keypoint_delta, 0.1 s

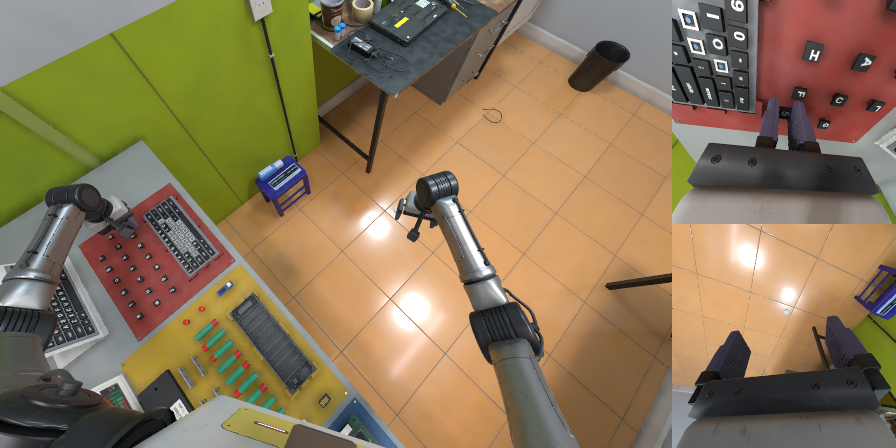R 239 714 300, 0 100 0, -97 0 26, 94. L -633 734 281, 0 100 0, -72 0 -70, 15. Camera 772, 0 93 36, 100 0 0

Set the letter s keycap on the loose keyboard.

R500500500500500500500500500 L552499481506500504498500496
